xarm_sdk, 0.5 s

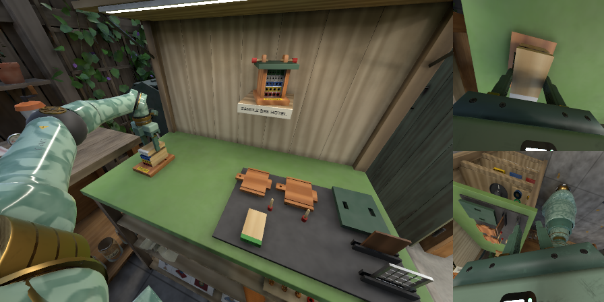R 462 -424 1039, 1 47 -88, -76 -57 -31, 31. L 459 669 958, 0 0 -100, 16 -99 0, 59. Base. Head 34 34. Camera 160 49 1340, 68 46 -57, 56 -83 0
right.set_servo_cartesian([461.7, -423.6, 1038.5, -160.5, 20.3, -45.8])
right.set_gripper_position(236)
left.set_servo_cartesian([459.1, 668.8, 957.7, -179.9, -0.2, 9.0])
left.set_gripper_position(456)
base.move(0.0, 0.0, 0.0)
head.move(33.8, 34.5)

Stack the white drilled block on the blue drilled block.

right.set_servo_cartesian([461.9, -423.7, 1038.3, -160.5, 20.4, -45.8])
left.set_servo_cartesian([459.7, 668.1, 948.0, -179.9, -0.2, 9.0])
left.set_gripper_position(379)
base.move(0.2, -0.2, 0.0)
